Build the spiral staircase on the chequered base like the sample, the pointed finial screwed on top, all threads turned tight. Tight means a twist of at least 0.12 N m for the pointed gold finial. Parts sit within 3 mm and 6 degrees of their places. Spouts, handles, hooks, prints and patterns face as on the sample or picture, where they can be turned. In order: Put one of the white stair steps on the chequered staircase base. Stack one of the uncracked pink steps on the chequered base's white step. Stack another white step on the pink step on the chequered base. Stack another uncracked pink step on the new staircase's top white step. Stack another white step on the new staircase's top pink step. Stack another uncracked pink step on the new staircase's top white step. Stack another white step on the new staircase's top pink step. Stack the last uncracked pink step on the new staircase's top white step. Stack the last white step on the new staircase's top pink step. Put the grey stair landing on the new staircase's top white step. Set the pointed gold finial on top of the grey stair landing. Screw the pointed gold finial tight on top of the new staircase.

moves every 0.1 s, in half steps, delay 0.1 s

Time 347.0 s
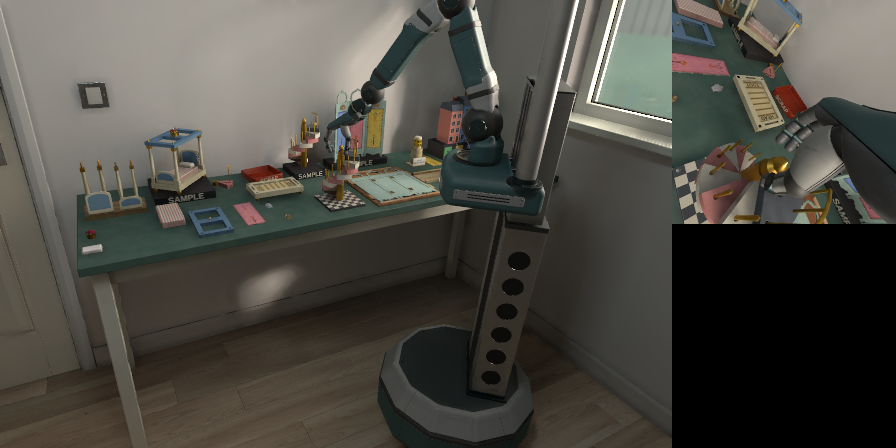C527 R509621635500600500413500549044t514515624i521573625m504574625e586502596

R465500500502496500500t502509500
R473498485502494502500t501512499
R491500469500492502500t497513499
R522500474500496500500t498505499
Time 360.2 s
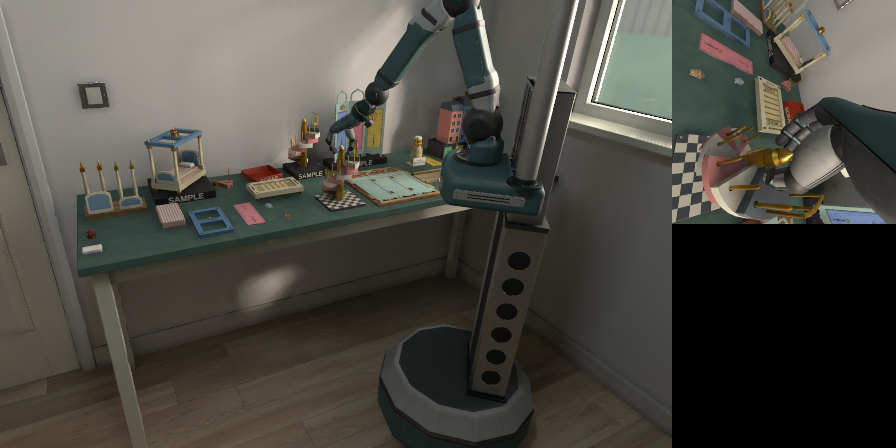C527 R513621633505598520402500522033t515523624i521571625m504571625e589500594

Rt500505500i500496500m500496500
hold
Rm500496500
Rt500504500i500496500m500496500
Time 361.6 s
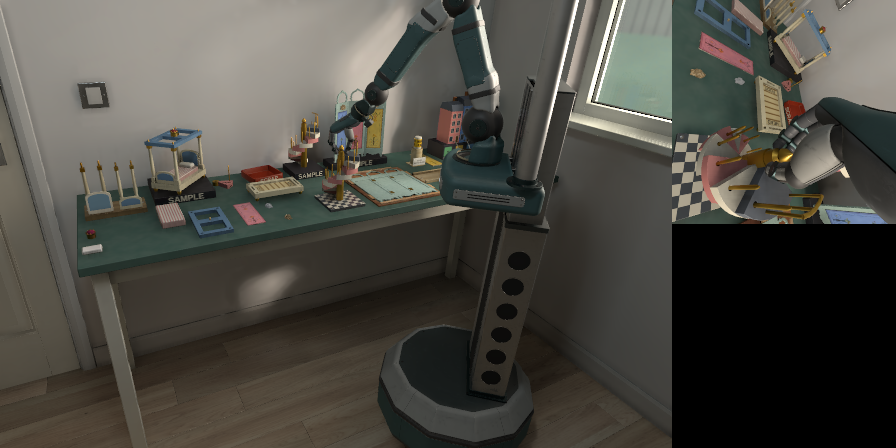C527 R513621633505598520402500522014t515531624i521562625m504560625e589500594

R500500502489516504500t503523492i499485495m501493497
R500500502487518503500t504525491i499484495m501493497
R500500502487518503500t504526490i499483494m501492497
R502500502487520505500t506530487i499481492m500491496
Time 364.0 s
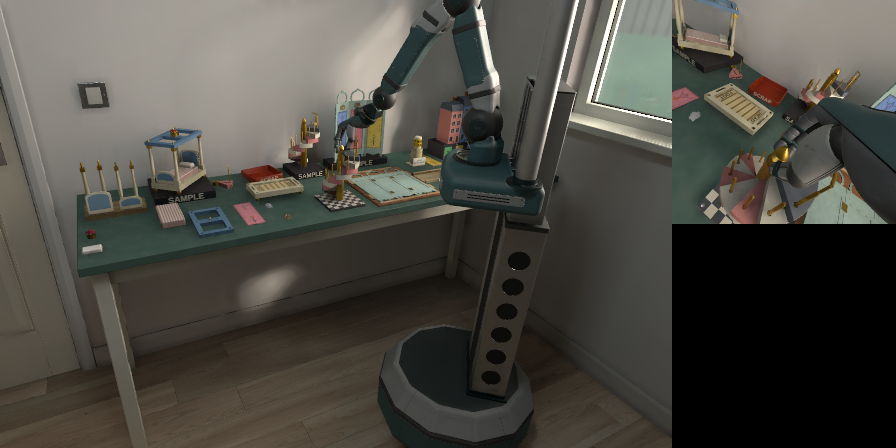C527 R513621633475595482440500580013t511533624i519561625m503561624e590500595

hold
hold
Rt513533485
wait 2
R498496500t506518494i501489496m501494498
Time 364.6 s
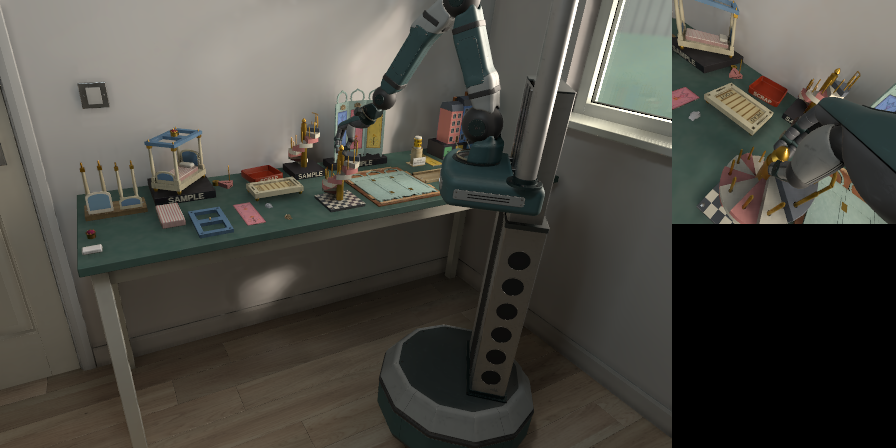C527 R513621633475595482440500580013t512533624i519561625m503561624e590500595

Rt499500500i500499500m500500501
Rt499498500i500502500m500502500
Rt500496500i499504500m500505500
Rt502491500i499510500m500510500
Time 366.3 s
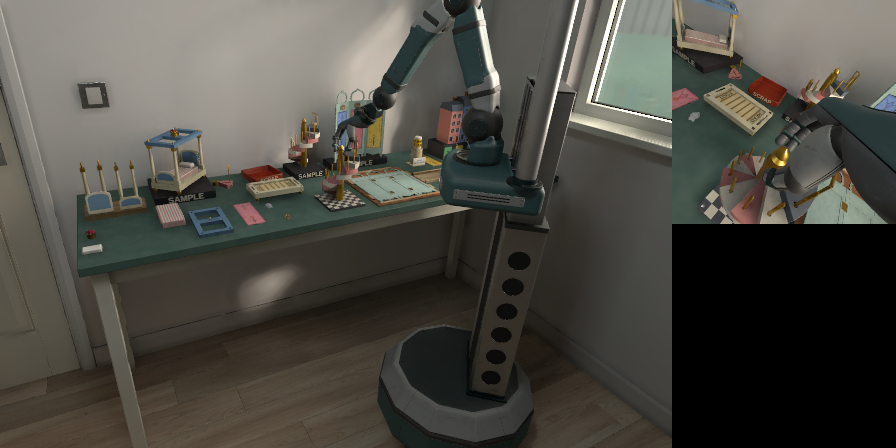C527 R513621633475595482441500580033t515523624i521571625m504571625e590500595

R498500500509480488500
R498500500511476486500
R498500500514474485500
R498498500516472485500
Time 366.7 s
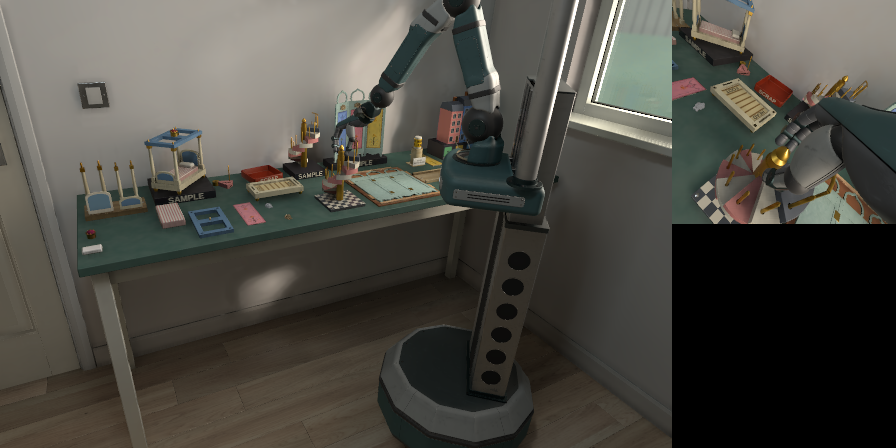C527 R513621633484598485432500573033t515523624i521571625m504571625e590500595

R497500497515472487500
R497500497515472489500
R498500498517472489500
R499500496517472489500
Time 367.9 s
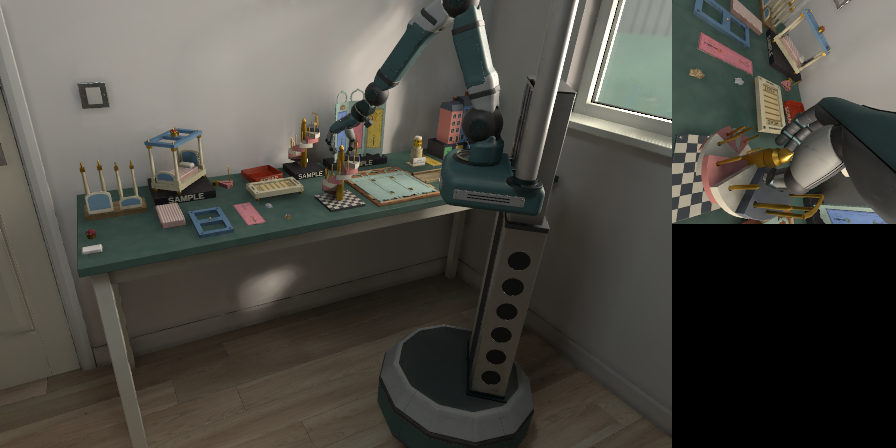C527 R513621633505598520402500522033t515523624i521571625m504571625e589500594

Rt501504500i500496500m500496500
hold
Rt500504500i500496500m500496500
Rt500504500i500496500m500496500
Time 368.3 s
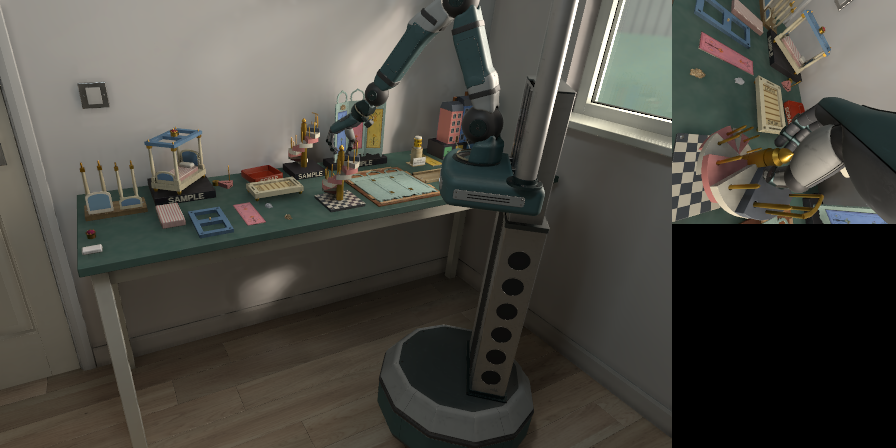C527 R513621633505598520402500522027t515526624i521568625m504567625e589500594

Ri500496500m500496500
Rt500503500i500496500m500496500
Rt500503500i500496500m500496500
Rt500504500i500495500m500496500
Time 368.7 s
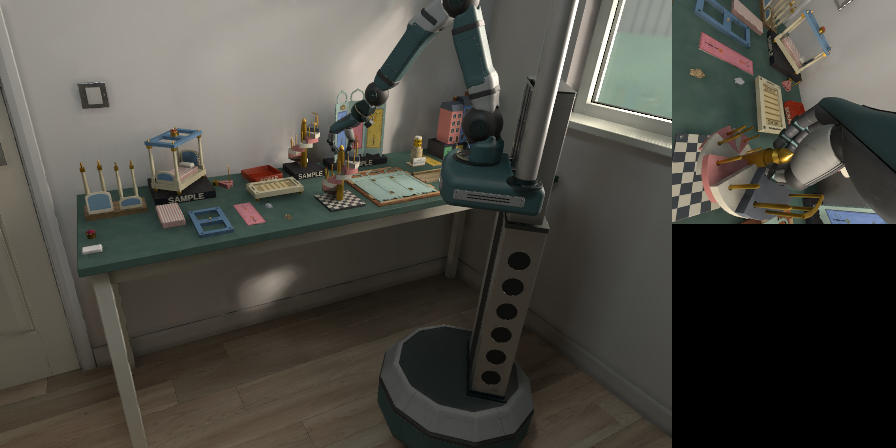C527 R513621633505598520402500522019t515529624i521564625m504563625e589500594

Rt500499500i500501500m500496500
Ri500501500m500496500
Rt500507498i500494498m500499499
Rt502520494i499485496m500495498
Rt502522493i499484495m500494497
R500498500494508501500t502523492i499484494m500493497
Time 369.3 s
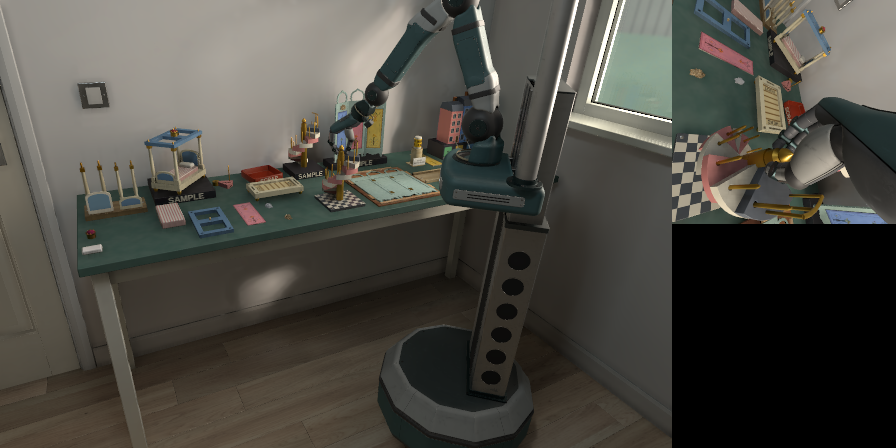C527 R513621633505598520402500522014t515531624i521561625m504560625e589500594

R500498502489516504500t502524491i499483493
R500498502488518506500m501493496
R502498502487518503500t504526490i499483493
R502498502487520503500m501493497
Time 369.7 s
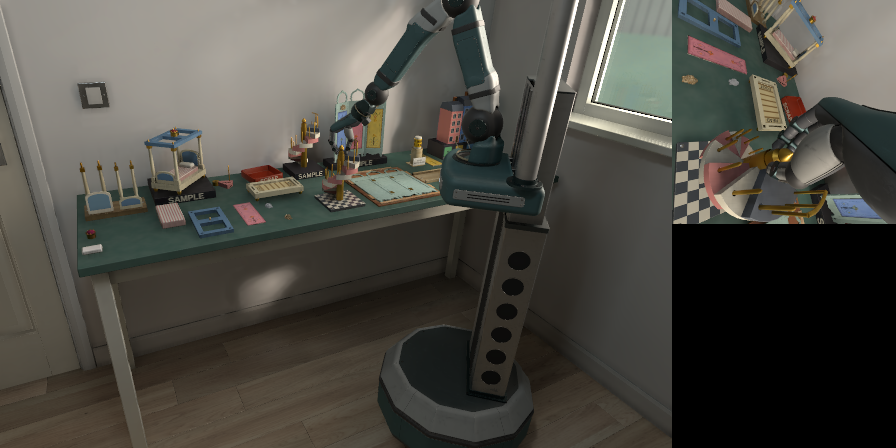C527 R513621633504599512405500533013t514532624i522560625m504559624e589500594

R502498502488520506500t505527489i498483493
R502498502488518506500i497483493m500492497
R500498502488518506500t506529488i497481492m500491496
R502498502488520506500t508532486i498479491m500489496
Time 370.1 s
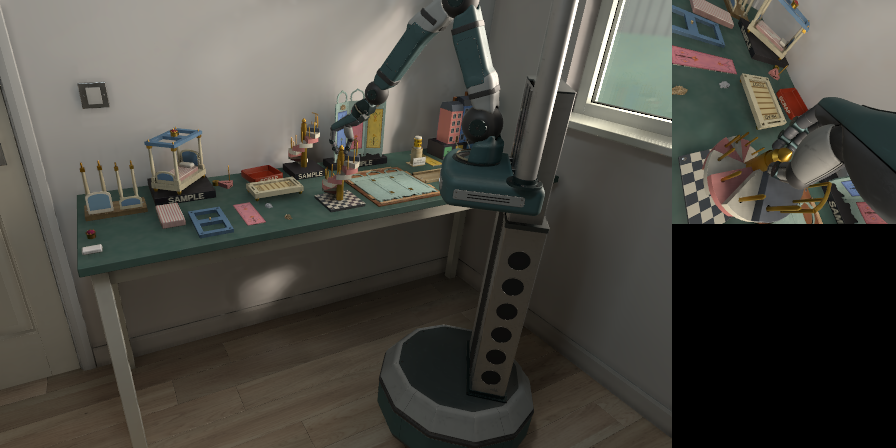C527 R513621633501600502411500546013t512532624i521560625m504560624e589500594

R503498503488520508500t509534484m501489495
R503500503488520508500i501478490
R505500503488520507500t510534484
R503500503490518508500
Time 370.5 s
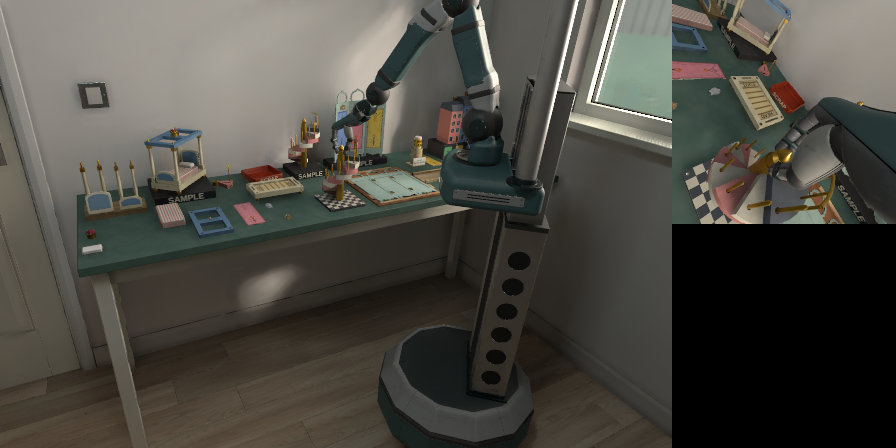C527 R513621633495600494419500558013t511532624i518561625m504560624e589500595

R503500503490518508500
R502498502490520508500
R502498502490520510500t512532485
R502500500490520510500
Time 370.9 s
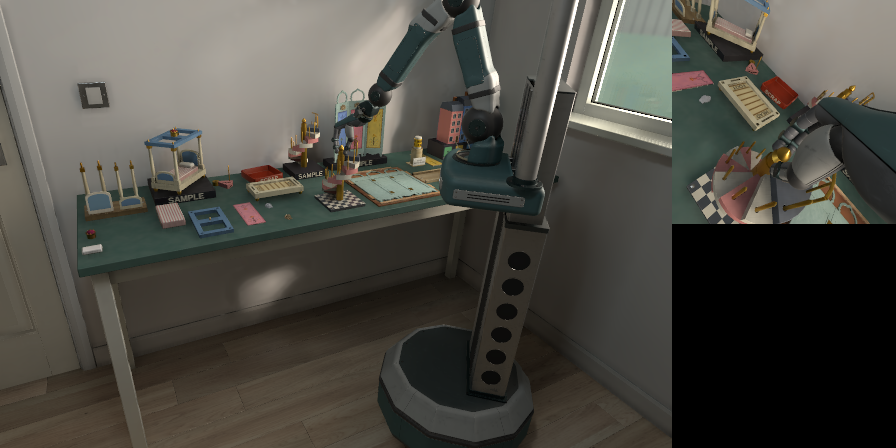C527 R513621633488598487428500569012t509533623i521560625m504561624e590500595

R502500500490518510500
R502498500490518510500t515532485
R502498500491518510500
R502500500494512507500
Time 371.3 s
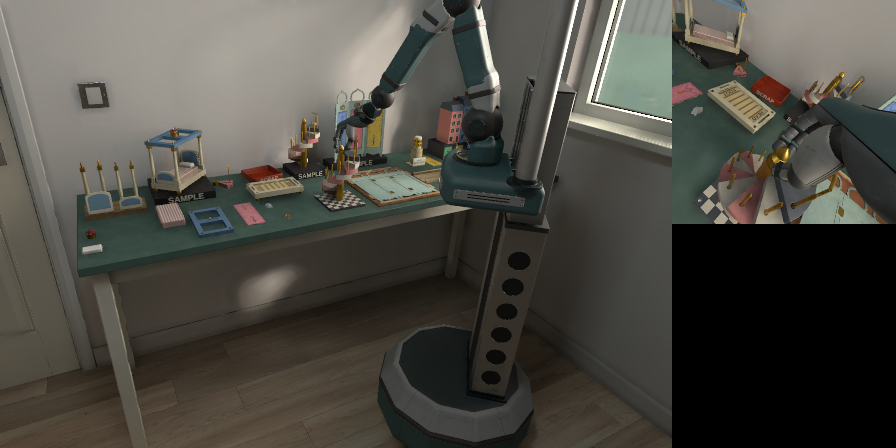C527 R513621633478596482438500578012t508533623i521560625m504561625e590500595

Rt517532485
hold
hold
R500500500500500500500t518533485
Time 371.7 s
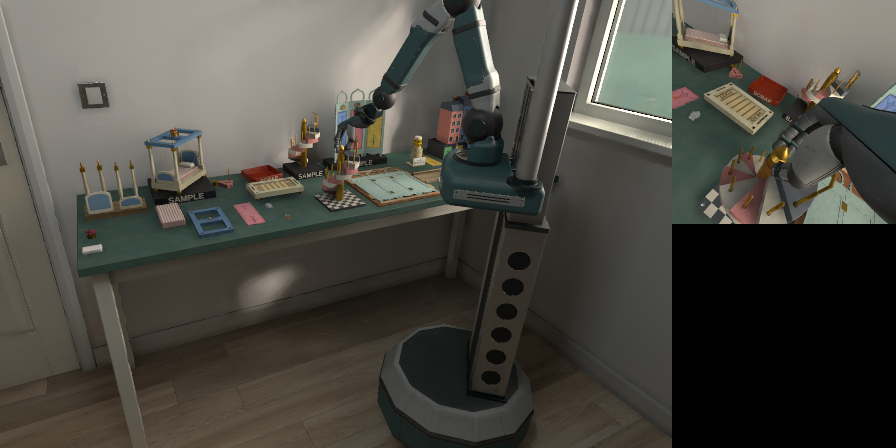C527 R513621633476595482440500580012t509533623i521560625m504561625e590500595

hold
hold
Rt518533484i499477490
Rt512521492i499486494m500492497
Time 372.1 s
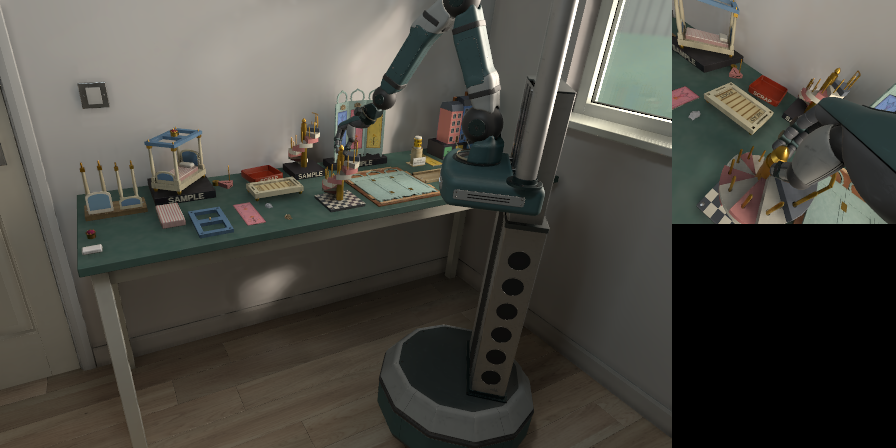C527 R513621633476595482440500580012t510533623i521560625m504561625e590500595

Rt502504499i501497499m500499499
Rt499499500i502501500m500502500
Rt499497500i501503500m500504500
Rt501492500i500507500m500508501
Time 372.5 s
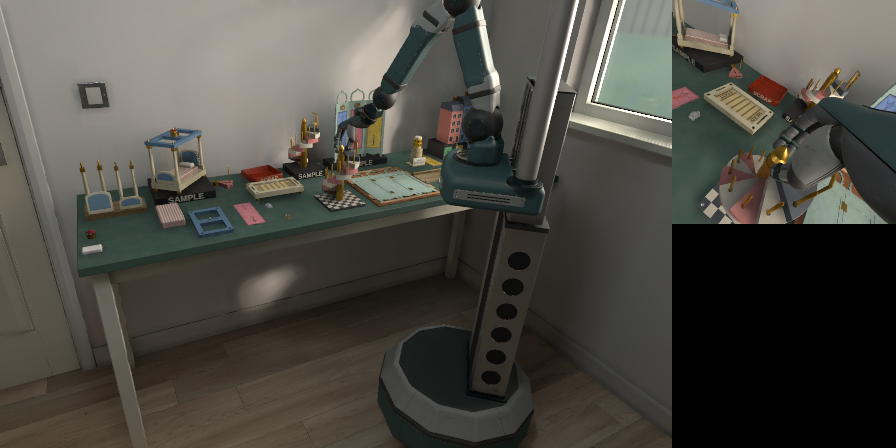C527 R513621633476595482440500580016t509531623i521563626m504562624e590500595

Rt504489501i501509500m500511501
Rt505492501i500507500m500507501
Rt504497501i500503500m500502500
Rt503500500
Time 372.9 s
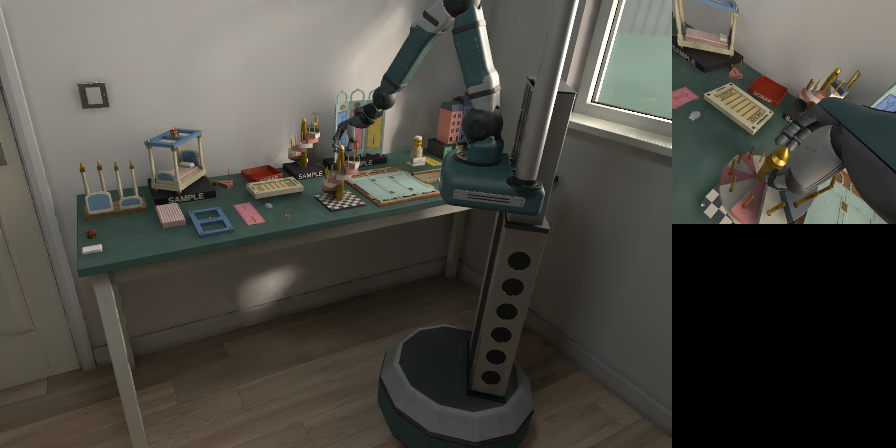C527 R513621633475595482440500580035t513522624i521571626m504572625e590500595

hold
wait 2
R500500500505492495500
R498498500511482488500
R498498500514476485500
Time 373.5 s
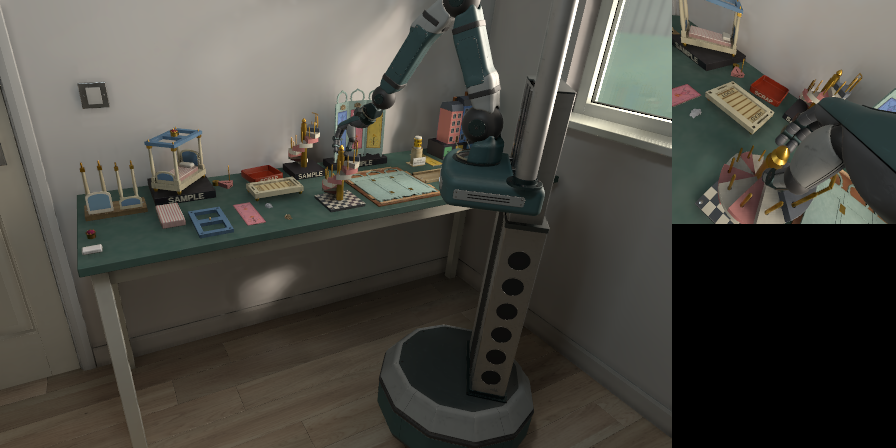C527 R513621633479596483437500578034t515522624i521571626m504571625e590500595

R498500500514474485500
R497500497516472485500
R497500497515472487500
R497500497515472487500
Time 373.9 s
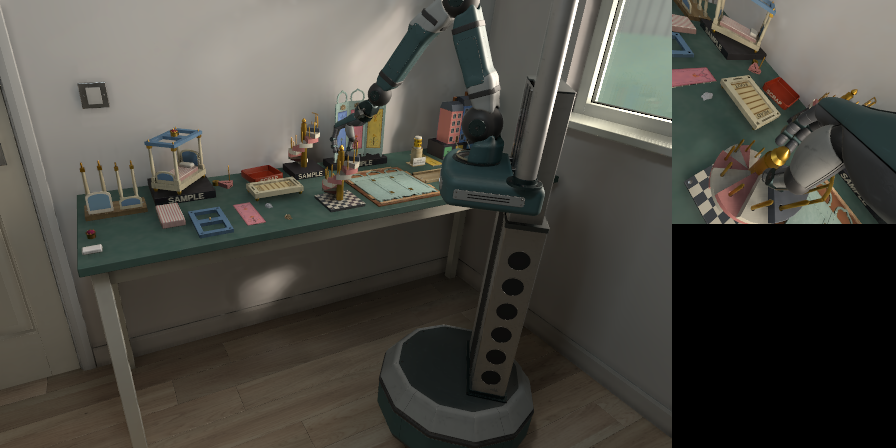C527 R513621633493599491422500563034t515522624i521571626m504571625e590500595

R497498497517472489500
R499500496517472489500
R501500496516472491500
R498500498518472492500
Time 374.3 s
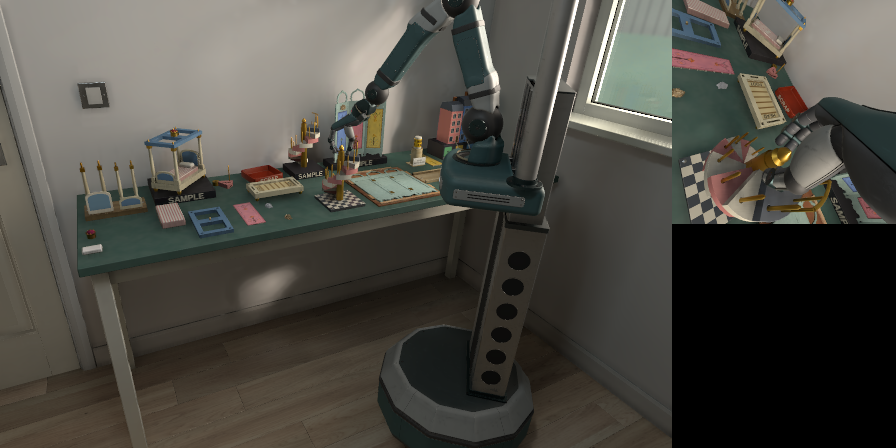C527 R513621633502600503410500545034t515522624i521571626m504571625e589500594

R498500498518472492500
R499500496518474494500
R499500496515478495500
R500500498509488498500
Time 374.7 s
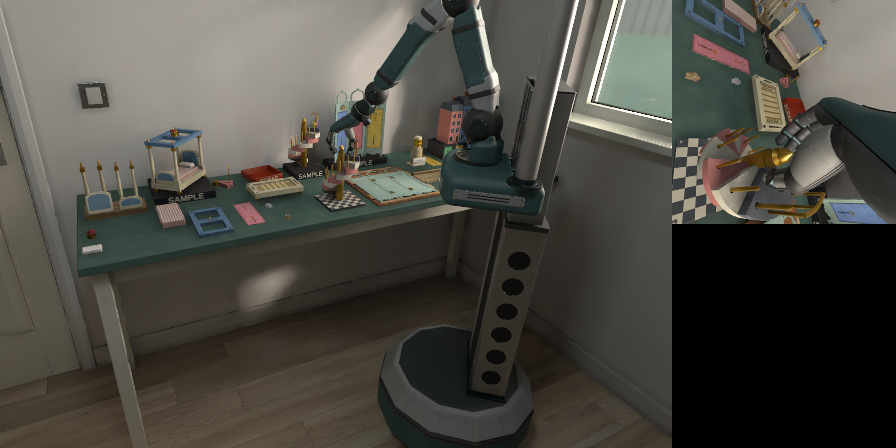C527 R513621633505598518403500525034t515522624i521571626m504571625e589500594

hold
hold
R500500500500500500500t500504500i500494500m500495500
hold
Rt500504500i500494500m500495500
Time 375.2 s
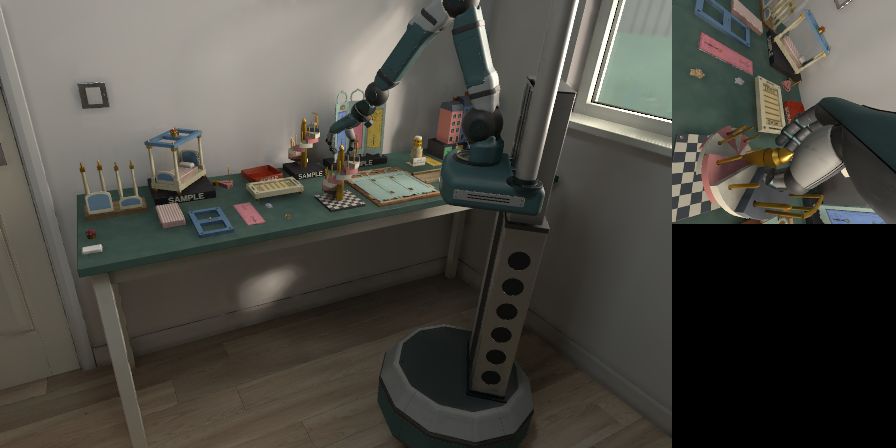C527 R513621633504598520402500522032t515523624i521570626m504570625e589500594

Rt500504500i500494500m500495500
Ri500494500m500495500
Rt500503500i500494500m500495500
Rt500504500i500499499m500495500
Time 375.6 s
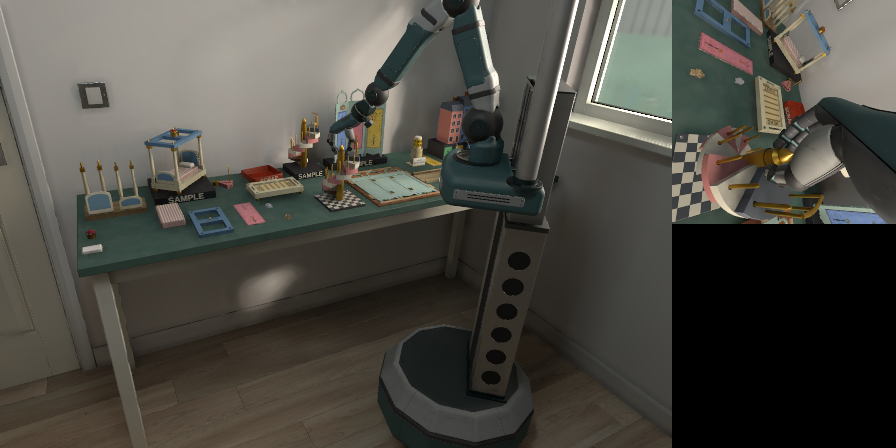C527 R513621633504598520402500522020t515528624i521563626m504564625e589500594

Ri500500499m500495500
Rt500499500m500495500
Rt501506499i500493499m500498499
Rt502519494i499484495m501494497
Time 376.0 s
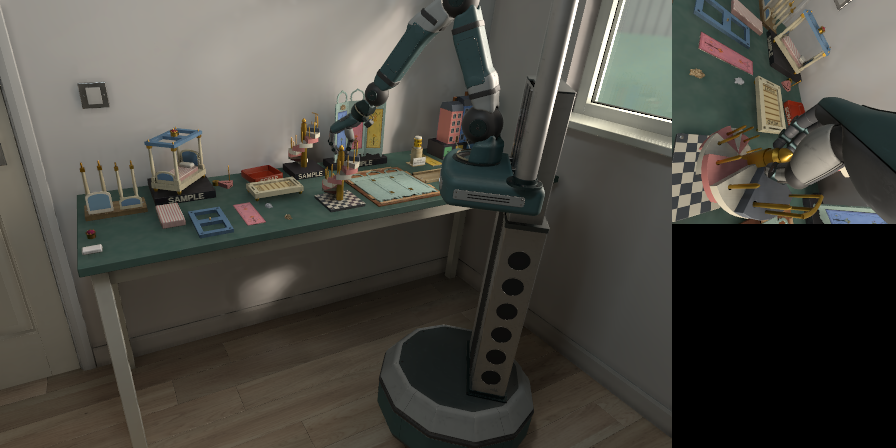C527 R513621633504598520402500522017t515529624i521563626m504559626e589500594

Rt503526490i499481493m501493495
hold
R500498500494508501500t503526490i499480492m500491496
R500498500489516504500t503529488i499477491m500490496
R500498500489518504500t504532486i499475490m501489496
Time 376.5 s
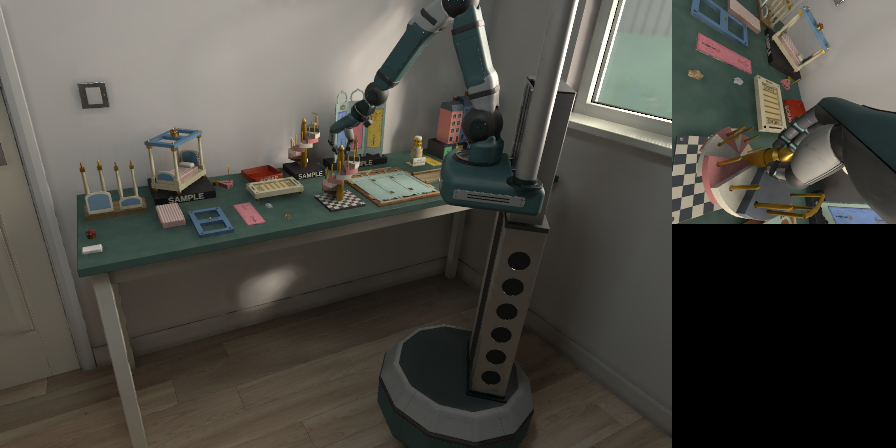C527 R513621633505598517403500526013t514532624i521561625m504558625e589500594

R502498502487518503500t506534484i498476489m501489495
R502498502487520505500
R502498502488520506500
R502498502488518506500
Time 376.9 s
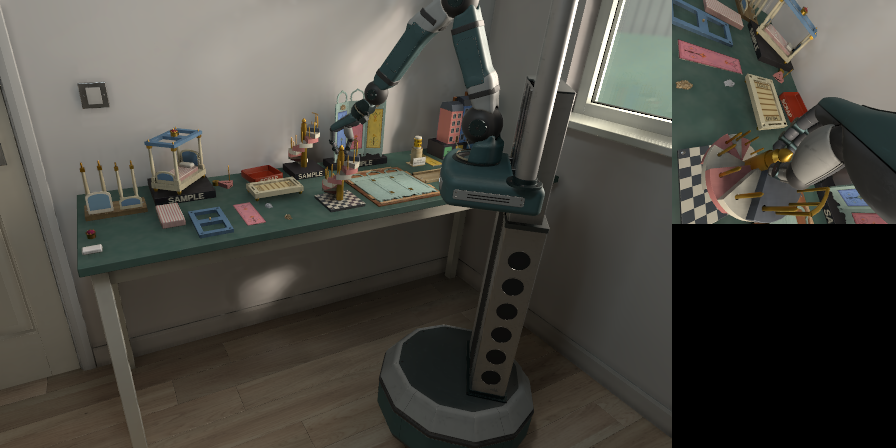C527 R513621633503600507408500539012t511532624i520560625m503558625e589500594

R502498502488520506500
R502498502488520506500t511534484
R502500502488520506500
R502500502488520508500
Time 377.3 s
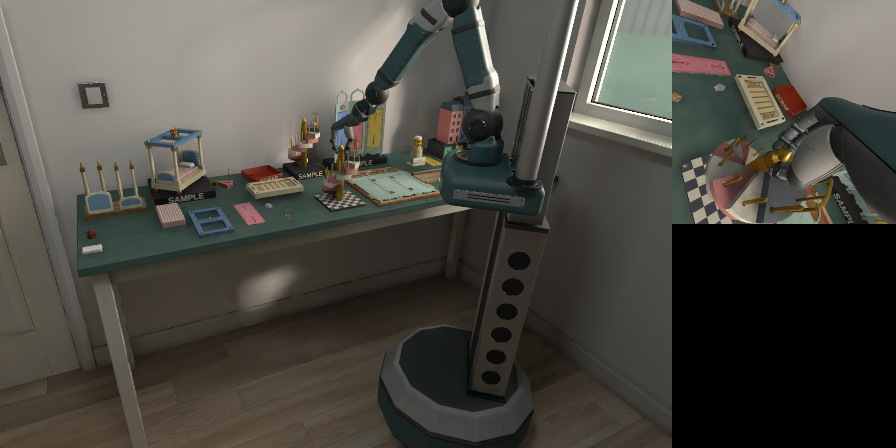C527 R513621633499600498415500552012t511532624i521560625m503559625e589500594

R504498501488520508500
R504498501490518508500
R502498502490518508500t512533485i499477490m501486494
R502498502490520510500
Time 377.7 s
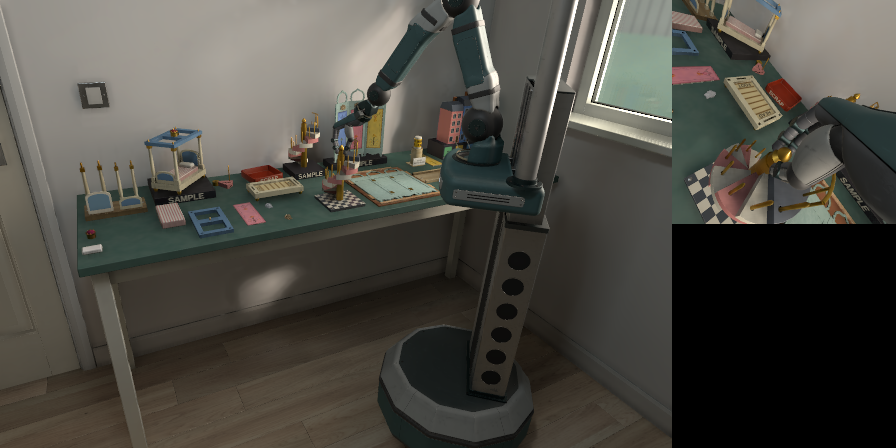C527 R513621633492599491423500564012t510533623i521559625m503560625e590500595

R504498501490520510500t514533485
R504500501490520510500
R504500501490520510500
R504500501490520510500t515534484
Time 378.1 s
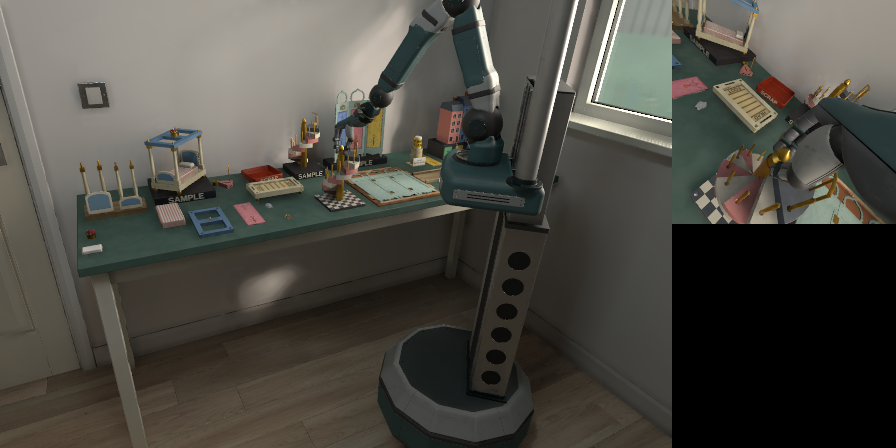C527 R513621633483597485433499574012t510532623i519559625m502560625e590500595

R504500501490518510500
R504500501494512507500
hold
hold
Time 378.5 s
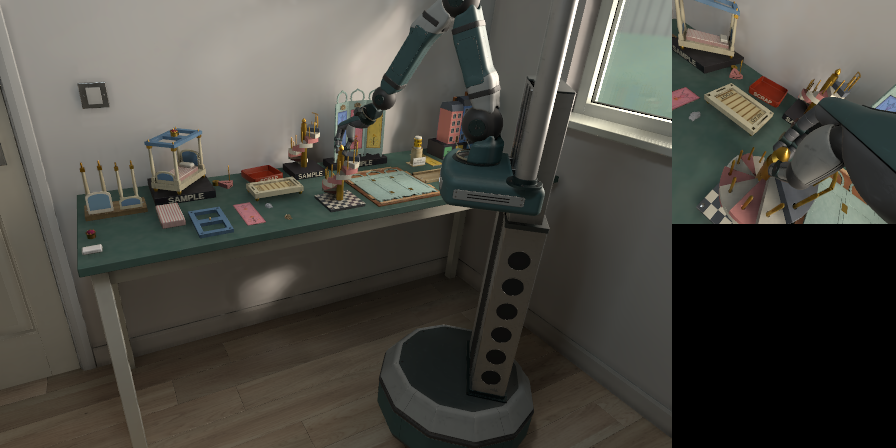C527 R513621633475595482440499580013t512532624i519560626m502560625e590500595

Rt510526490i501482493m502489496
Rt503509498i501494498m501496499
Rt499499500i499501500m500501500
Rt499497500i499503500m499503500
Rt500495500i499505500m499505500
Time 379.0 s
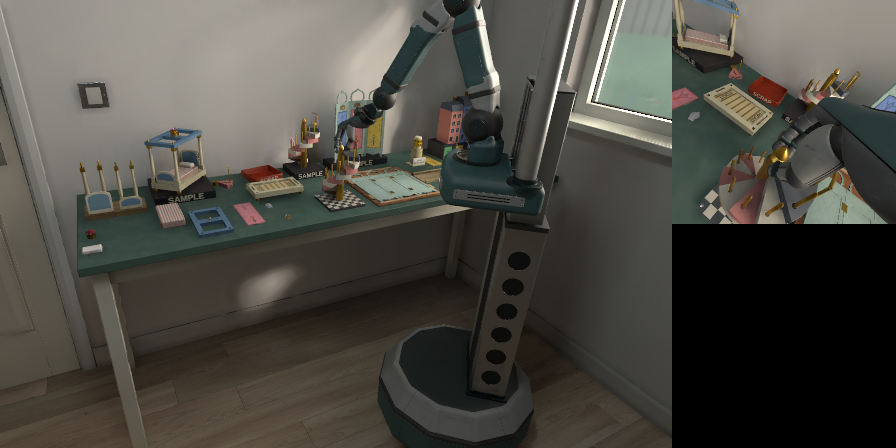C527 R513621633475595482440500580015t512531624i520561626m503561625e590500595

Rt502490500i500511499m500511500
Rt503492500i501511499m502510500
Rt503496500i501506499m502506500
Ri501501500
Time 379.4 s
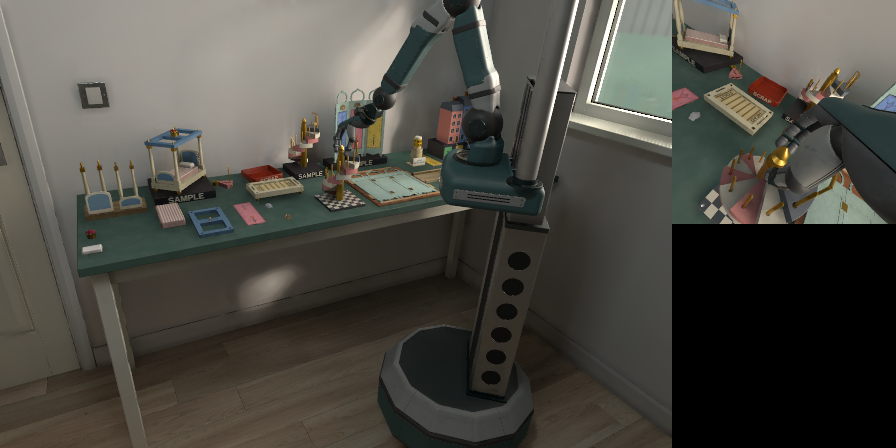C527 R513621633475595482440500580033t513523624i520571625m502570625e590500595

Rm501499500
hold
hold
R500482500
R500462500t500494500i501506500m500507500
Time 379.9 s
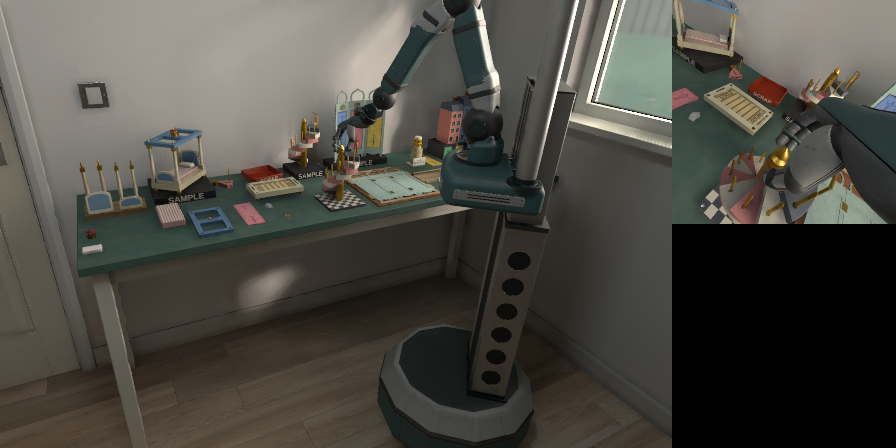C527 R513620633475595482441500580034t515522624i521572625m504571625e590500595

R500446500t500486500i501514500m500514500
R500434498
R505422497
R512416492m500503500
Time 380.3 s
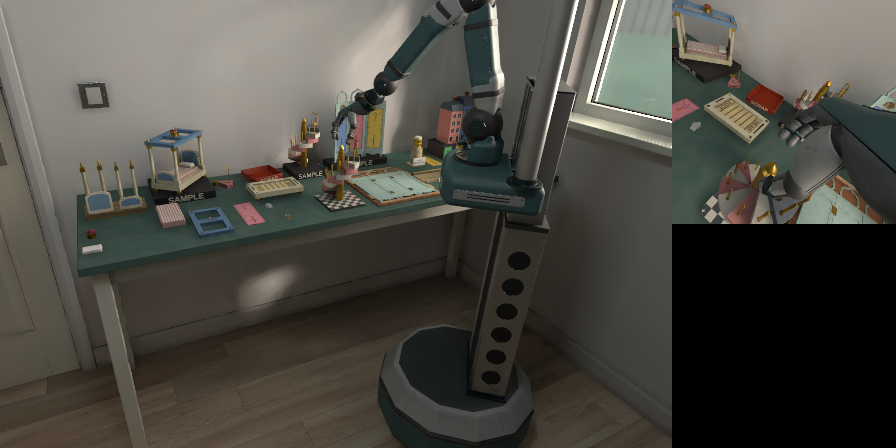C527 R513607633475595482441500580058t515510624i522584625m504584625e599497590

R526422483
R538434476
R541452473
R539468474
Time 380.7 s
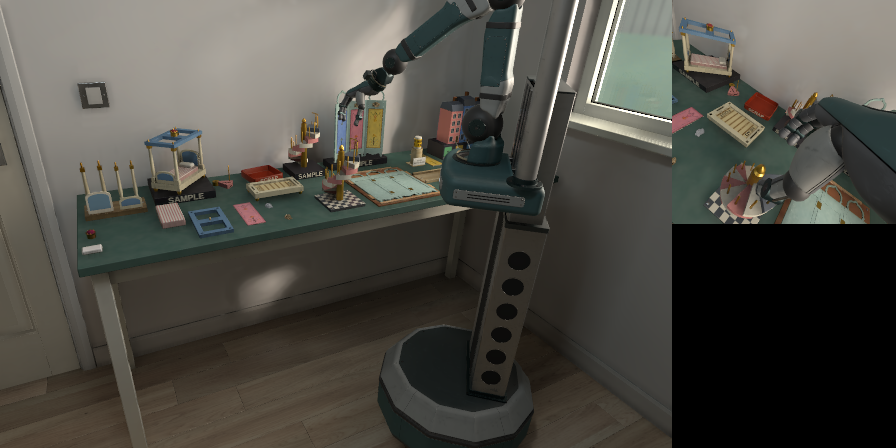C527 R520591629475595482441499580062t515508624i522585625m504585625e615496580

R531478480
R524486485
R512492492
hold
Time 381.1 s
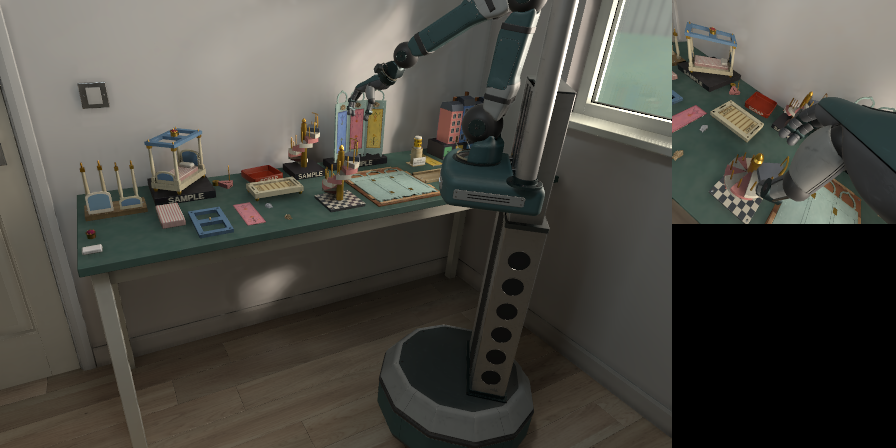C527 R526587625475595482441499580062t515508624i522585625m504585625e626497573

hold
hold
hold
hold
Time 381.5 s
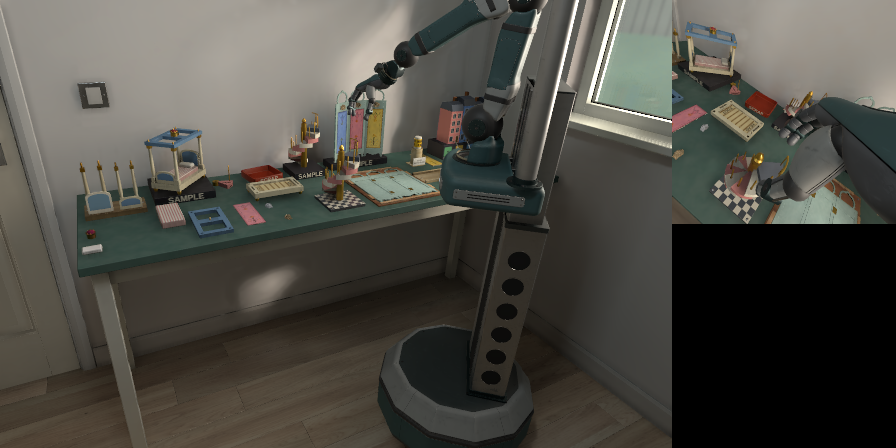C527 R526587625475595482441500580062t515508624i522585625m504585625e626497573

hold
hold
hold
hold
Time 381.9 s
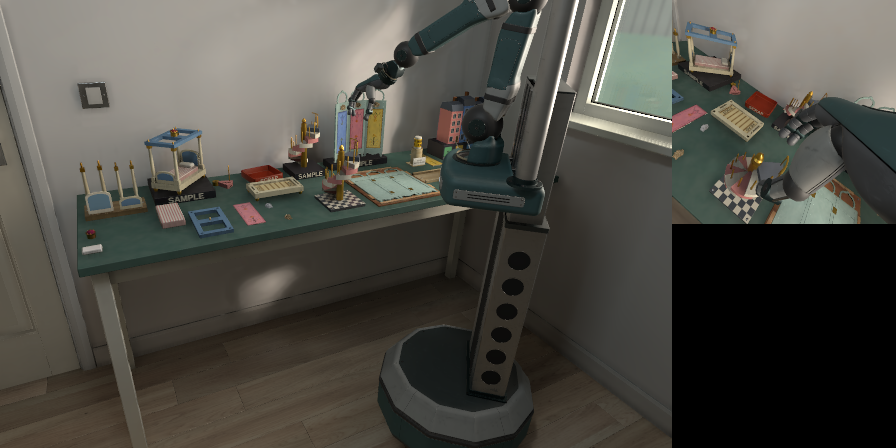C527 R526587625475595482441500580062t515508624i522585625m504585625e626497573

hold
hold
hold
hold
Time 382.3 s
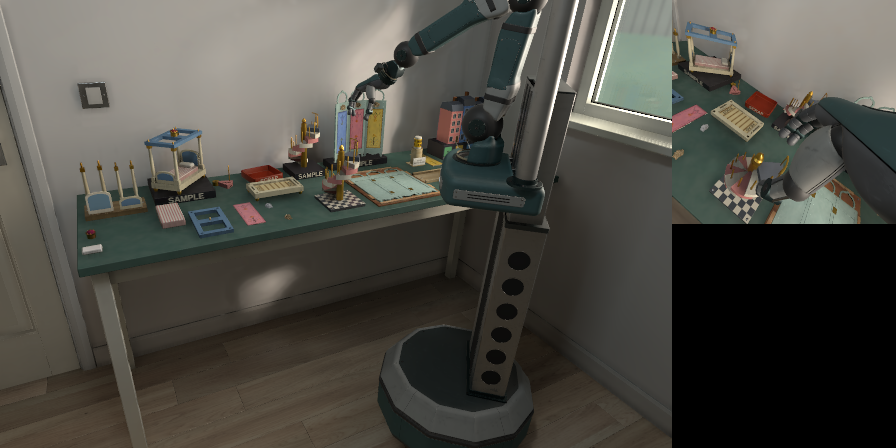C527 R526587625475595482441500580062t515508624i522585625m504585625e626497573

done
